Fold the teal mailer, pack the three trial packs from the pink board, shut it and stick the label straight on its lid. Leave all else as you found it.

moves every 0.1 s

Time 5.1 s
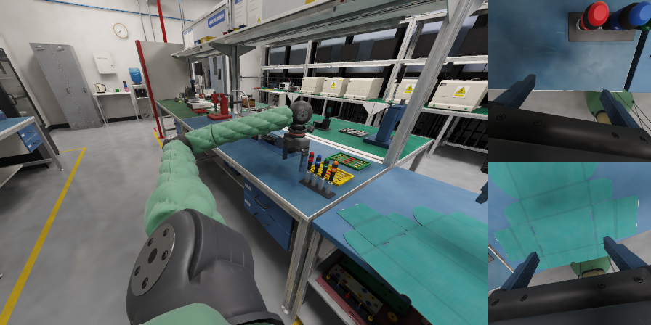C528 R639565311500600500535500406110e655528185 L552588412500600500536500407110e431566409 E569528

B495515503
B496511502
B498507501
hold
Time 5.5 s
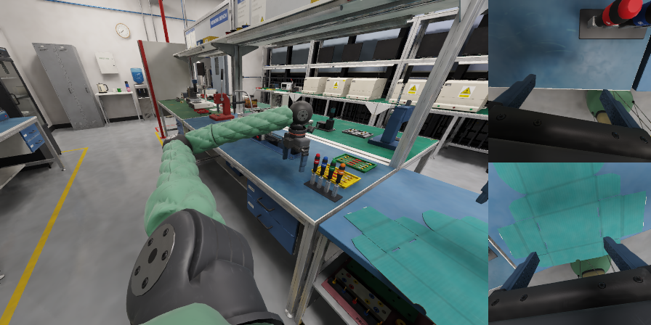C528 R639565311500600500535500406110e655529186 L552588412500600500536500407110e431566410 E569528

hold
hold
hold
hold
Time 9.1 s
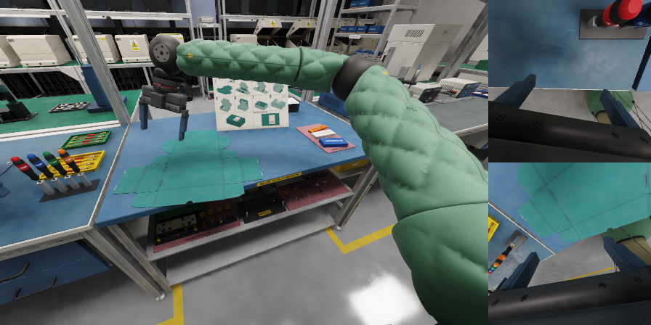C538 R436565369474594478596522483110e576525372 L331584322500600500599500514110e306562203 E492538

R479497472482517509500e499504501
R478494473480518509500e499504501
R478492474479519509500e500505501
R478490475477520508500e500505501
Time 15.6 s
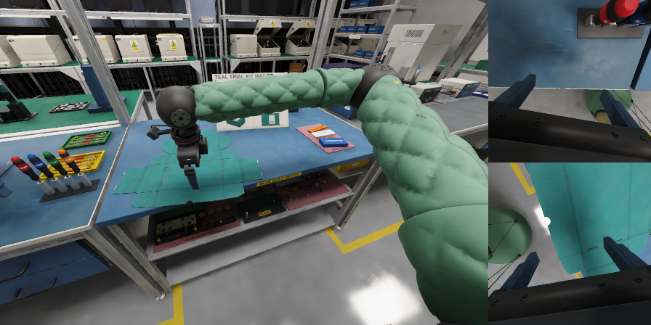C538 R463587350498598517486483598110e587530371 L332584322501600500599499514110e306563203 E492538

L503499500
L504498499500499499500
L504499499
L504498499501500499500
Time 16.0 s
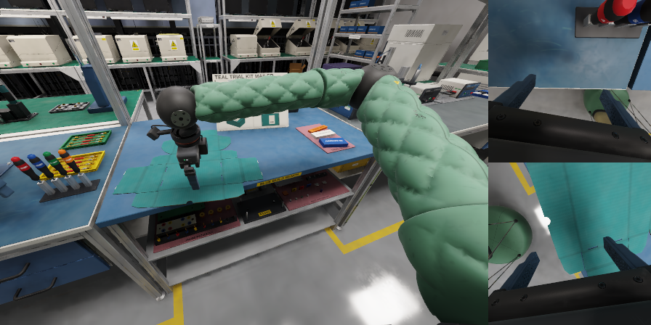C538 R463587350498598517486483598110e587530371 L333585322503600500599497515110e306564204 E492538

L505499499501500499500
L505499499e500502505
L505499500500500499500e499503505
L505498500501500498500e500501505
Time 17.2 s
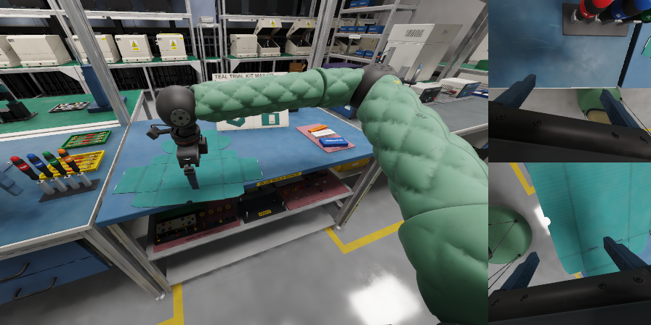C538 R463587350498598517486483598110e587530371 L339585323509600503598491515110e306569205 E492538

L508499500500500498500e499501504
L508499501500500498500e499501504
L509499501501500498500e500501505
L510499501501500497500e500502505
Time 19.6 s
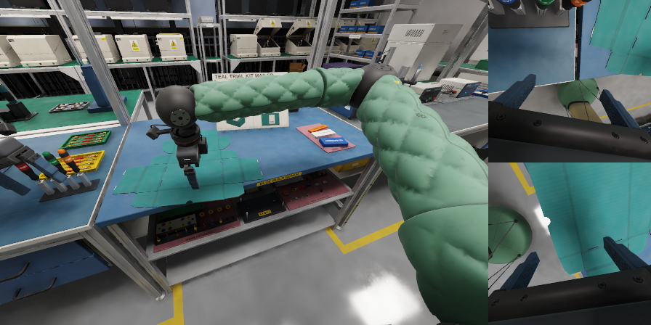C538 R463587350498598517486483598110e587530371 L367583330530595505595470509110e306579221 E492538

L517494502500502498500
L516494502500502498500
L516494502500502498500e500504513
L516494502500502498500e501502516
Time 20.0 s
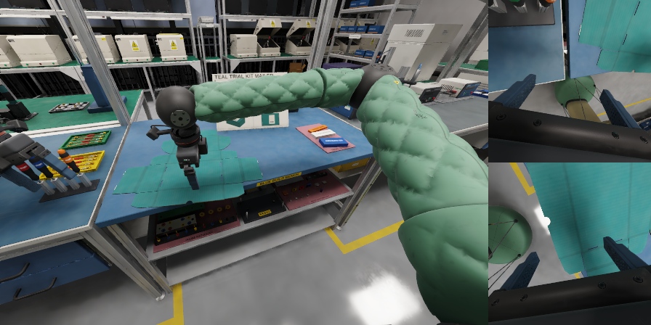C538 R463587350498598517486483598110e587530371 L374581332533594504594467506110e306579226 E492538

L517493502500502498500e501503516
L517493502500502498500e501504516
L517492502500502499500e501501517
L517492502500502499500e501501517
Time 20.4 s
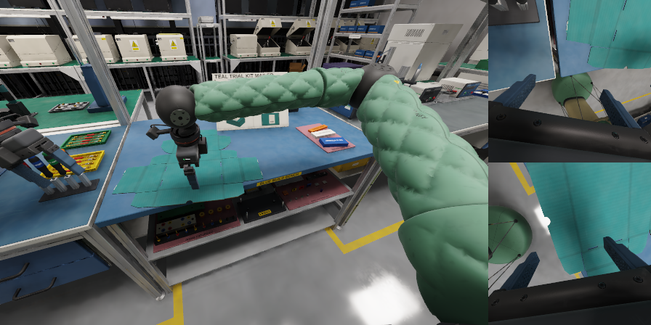C538 R463587350498598517486483598110e587530371 L380579333535594502594465504110e306578232 E492538

L517492501500502499500e501501515
L517492501500502499500e501501516
L516492501500502499500e501500515
L516492501500502499500e502500517
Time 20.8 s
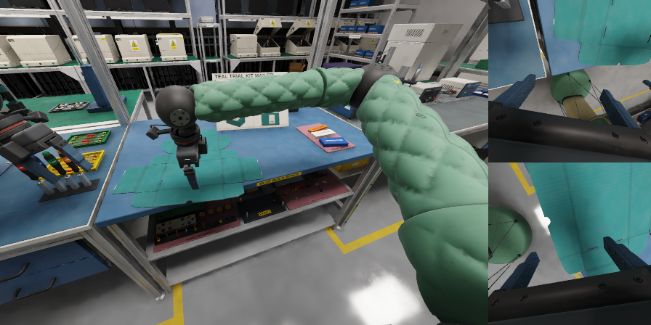C538 R463587350498598517486483598110e586530371 L387576334536593501593464501110e306576237 E492538

L516491500500502500500e501497515
L517491500500502500500e502496517
L516491499500502500500e501495514
L516492499499502500500e501495515
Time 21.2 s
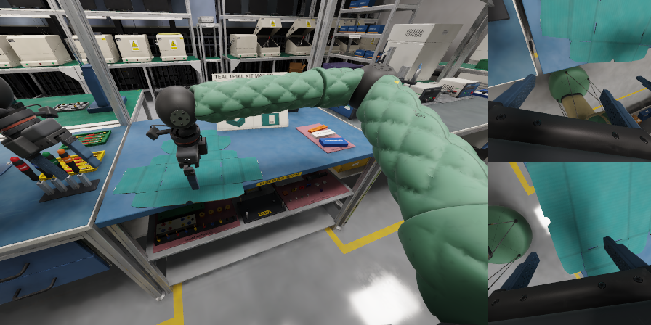C538 R463587350498598517486483598110e586530371 L394573334536593500593464498110e307574243 E492538

L515491499499502500500e502494516
L516491499499502500500e502493516
L515491498500502500500e501492512
L515491498500502501500e501492513
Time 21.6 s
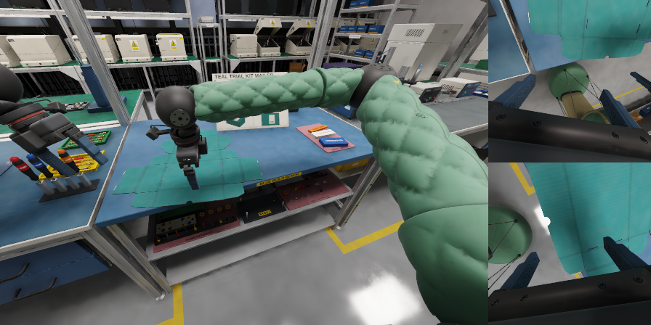C538 R463587350498598517486483598110e586530371 L400570334536593497593464496110e307570248 E492538

L514491498500502501500e502492514
L514491497499502501500e501490512
L513491497499501501500e502488512
L513491497499501501500e502488512
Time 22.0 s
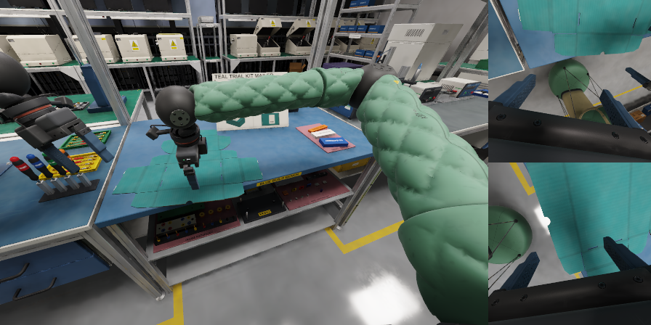C538 R463587350498598517486483598110e586530371 L405568333534594495594466494110e307564252 E492538

L513492496499501502500e502488512
L512491496499501502500e501488510
L512491496500502502500e501488509
Re499503501 L511492496e502488509
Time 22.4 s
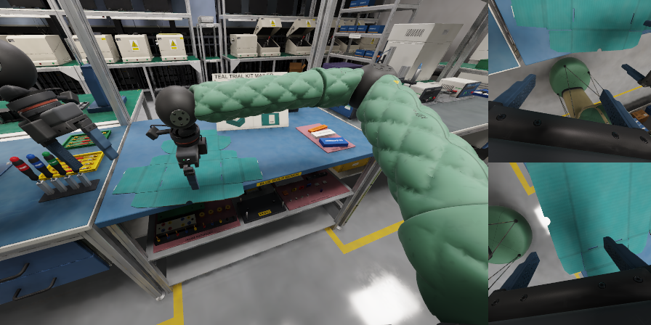C538 R463587350498598517486483598110e586530371 L409565332532595494595468493110e308559256 E492538

L511492496499501502500e501486509
L510492495e502488509
Re498503501 L509492495499500502500e502487507
Re498505501 L508493495499500503500e502486506
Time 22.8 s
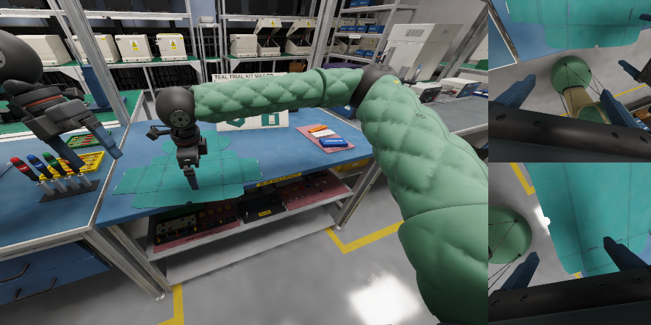C538 R463587350498598517486483598110e586530371 L414562331529596492595471492110e309553259 E492538

L508493495499500503500e503484507
L508492495499500502500e503485506
L508493494499500502500e503485505
L507493494499500502500e502485503
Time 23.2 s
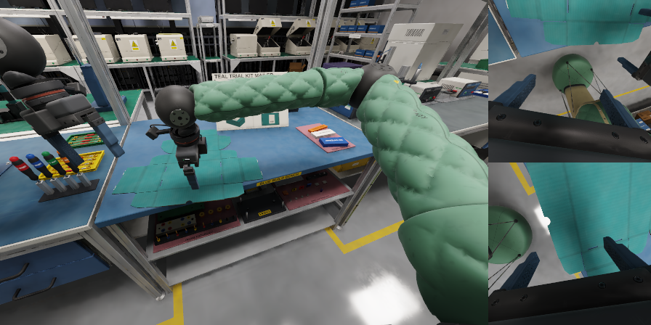C538 R463587350498598517486483598110e586530371 L417559329525596491596474493110e309545260 E492538

L506493494500500503500e503485504
L506493494500500503500e503486504
L506494494499500503500e502486503
L505494495499499502500e502486501
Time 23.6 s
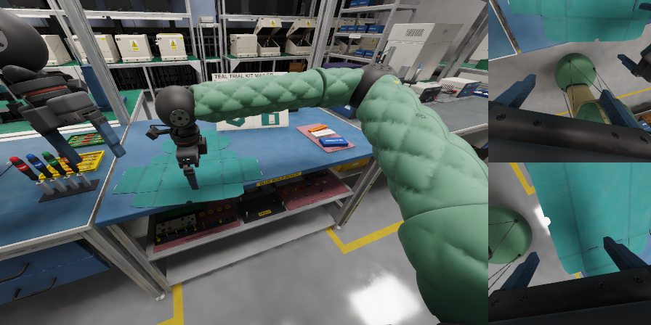C538 R463587350498598517486483598110e586530371 L419557327521597490597478493110e310538261 E492538

L504493495499499502500e502487501
L504494494499499503500e502486501
L504494494499499503500e503485501
L504494494499499503500e502486500
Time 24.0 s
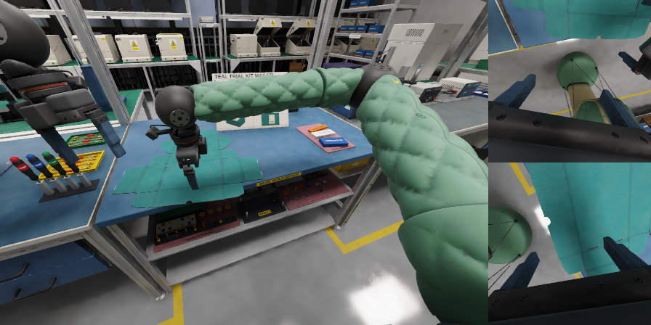C538 R463587350498598517486483598110e586530371 L420555325517598489598482495110e311531261 E492538

L503494494500499502500e503487499
L502494495500498502500e502488498
L502495494499498503500e502488499
L502495494e503487499
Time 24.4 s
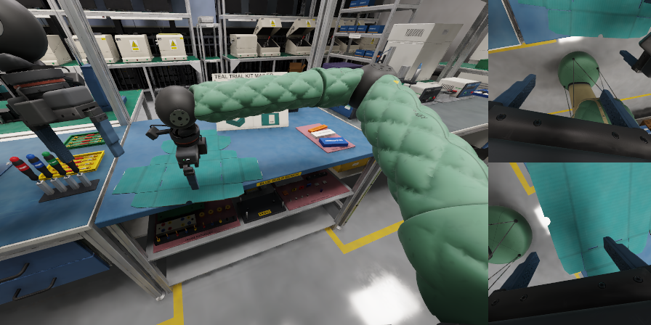C538 R463587350498598517486483598110e586530371 L421553323514598488599485497110e312525259 E492538

L502495494499499502500e502489498
L501495494500498502500e503488497
L501495494500498503500e503487497
L501494495500498503500e503488498
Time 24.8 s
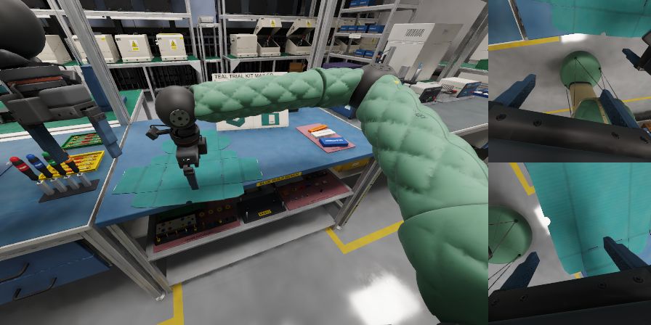C538 R463587350498598517486483598110e586530371 L421552320511599488599489500110e313519257 E492538

L501495495499498502500e502490498
L500495495499498502500e502490497
L500495494500498502500e503490497
L501496494500498502500e502492497
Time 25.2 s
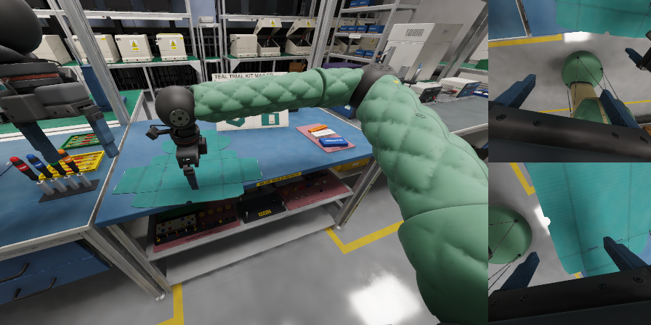C538 R463587350498598517486483598110e586530371 L420550319509599487600492503110e314515255 E492538

L501496495e502491496
L500496496499498502500e502491497
L499495496e502492497
L500496495500498502500e502492497
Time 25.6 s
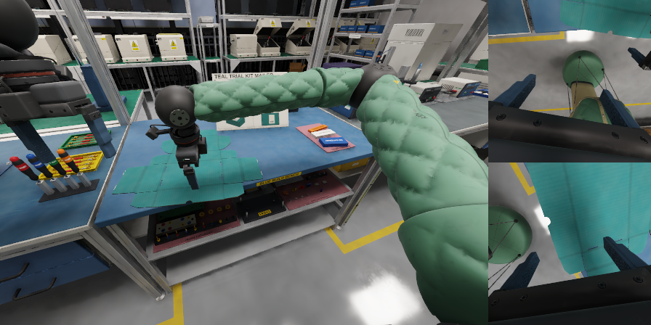C538 R463587350498598517486483598110e586530371 L420549317507599487600494505110e314510252 E492538

L500496495500498502500e502492497
L500496495e502493497
L500496496500499501500e502494497
L500496496500498501500e502495498
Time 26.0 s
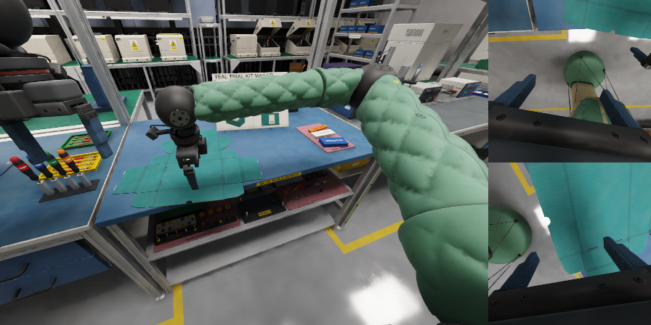C538 R463587350498598517486483598110e586530371 L419548315505599487600496507110e315507250 E492538

L500497496500498501500e502495498
L500497496500498501500e502495498
L500497496e502495498
L500497496500499501500e503495499
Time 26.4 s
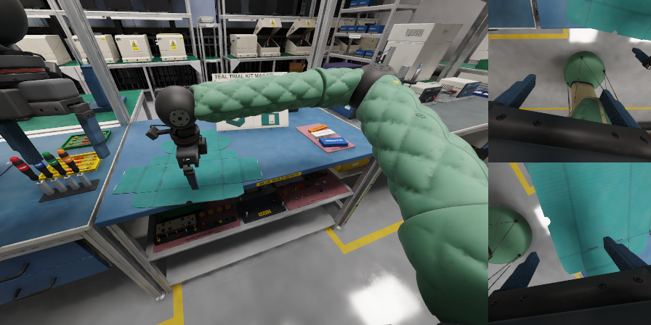C538 R463587350498598517486483598110e586530371 L419548314504599487599497510110e316504247 E492538

L500497496500499502500e501496499
L500497497e502496500
L500497497500499501500e501497499
L500497497e501497499
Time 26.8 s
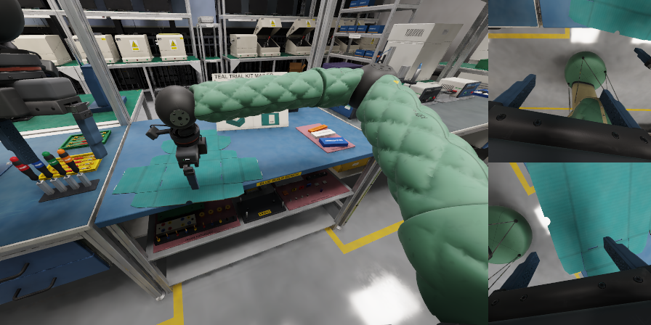C538 R463587350498598517486483598110e586530371 L418547313503599487599499512110e316502246 E492538

L500498497500499501500e501498500
L501498498e501498501
L501498498500499500500e501499501
L501497498500499500500e500499501
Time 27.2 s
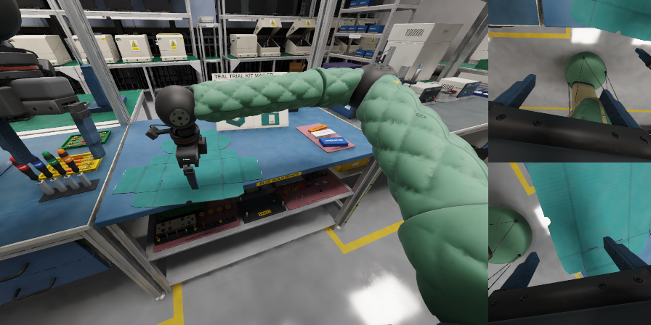C538 R463587350498598517486483598110e586530371 L418547313502599487599500513110e317501245 E492538

Le500499501
L500498498
hold
hold
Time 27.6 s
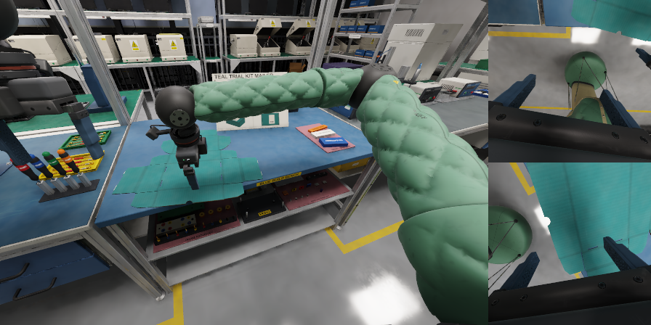C538 R463587350498598517486483598110e586530371 L417546312502599486599500513110e316501244 E492538

L502498499500499501500
hold
L501499499500500500500
L501499499
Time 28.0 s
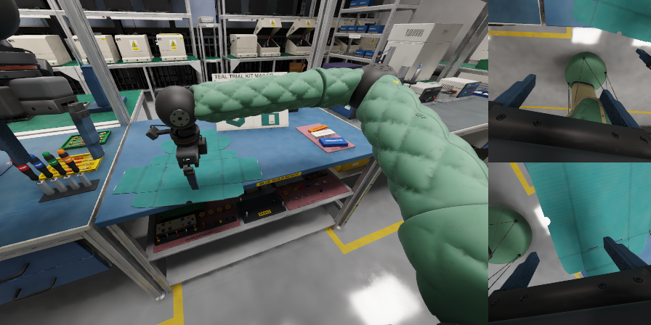C538 R463587350498598517486483598110e586530371 L417546312502599486599500514110e317501244 E492538

hold
hold
hold
L502497498
hold
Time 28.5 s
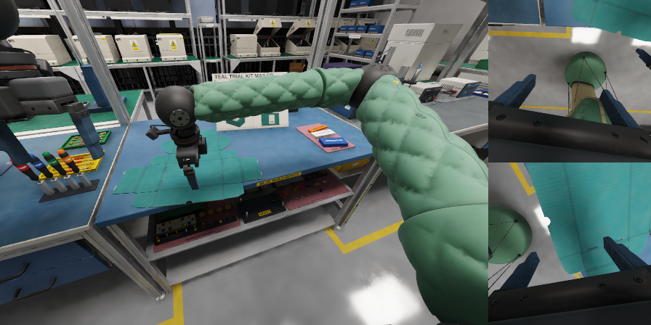C538 R463587350498598517486483598110e586530371 L418546312502599486599500514110e317501244 E492538

L502498498
hold
hold
L501507521497500500494
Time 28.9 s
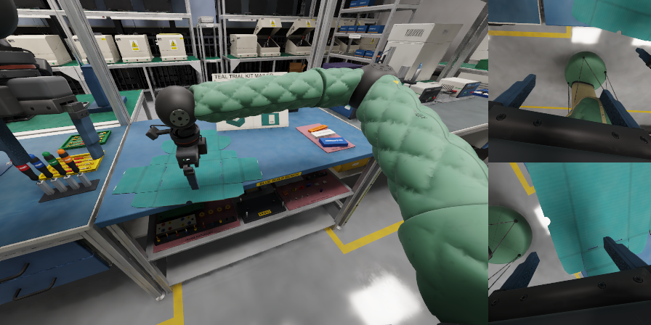C538 R463587350498598517486483598110e586530371 L418546312502599486599500514110e317501244 E492538

L501516543493500499500e513489539
L501522554491500499500e517487548
L501522553492500499500e518491547
L501521552494500499500e518495548
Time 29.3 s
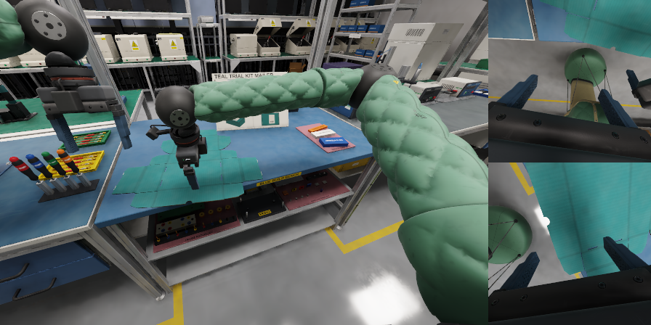C538 R463587350498599517486483598110e586530370 L418555335504596473599500514104e323495260 E492538

R501501497500500500460 L500520551494500499500e520497549
R501520497 L500520551493500499500e522499551
R501541496 L501521552493500499500e524503553
R501549496 L504521551493500500500e526505553
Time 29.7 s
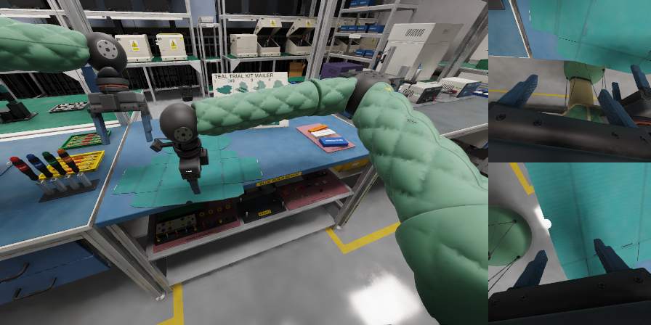C538 R463599349498599517486483598071e585535372 L418565357505593463599500514104e332495280 E492538

R501545495 L509521548493500500500e528507553
R502527496 L516522543494500499500e531508553
L524522538494500499500
R501498498 L533523532494500499500
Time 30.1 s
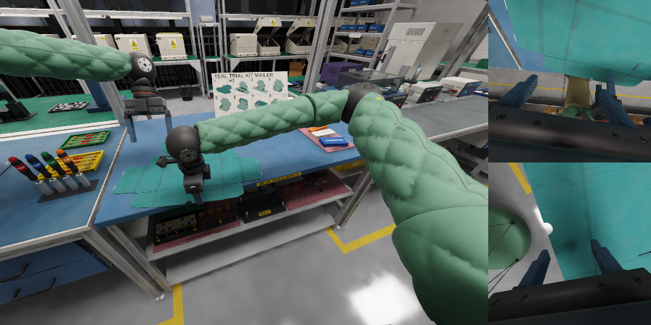C538 R463608347498599517486483598070e584542372 L426574374506588453599500514104e344496300 E492538

L540524528494500499500e539514552
L544524526495500499500e542515551
L547524525495500499500e543518549
L546524523495500499500e537531547
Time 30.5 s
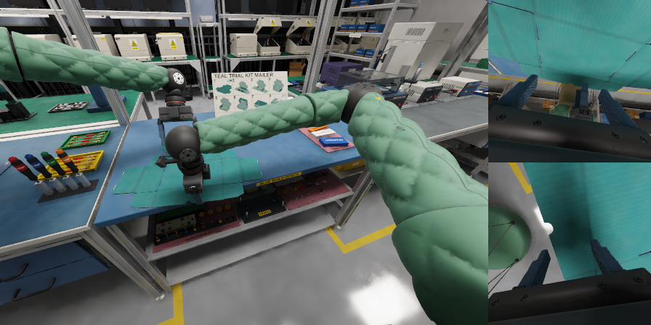C538 R463608347498599517486483598070e584542372 L444585385507584446599500514104e359501319 E492538

L544526521495500499500e533541545
L533531515496499500500
L523535510498499500500
L511538504
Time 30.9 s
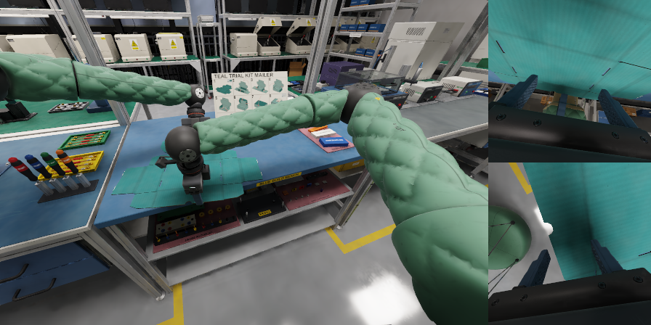C538 R463609347498599517486483598070e583542372 L456599391508581442599501514104e370514332 E492538

L504538501500500499500e509527514
L500525499
L501508499
hold
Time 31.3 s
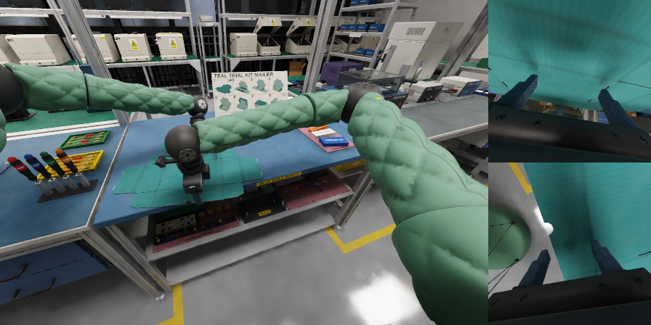C538 R463608347498599517486483598070e583542372 L456608391509581441599500514104e371520335 E492538

hold
hold
hold
L500499500
hold
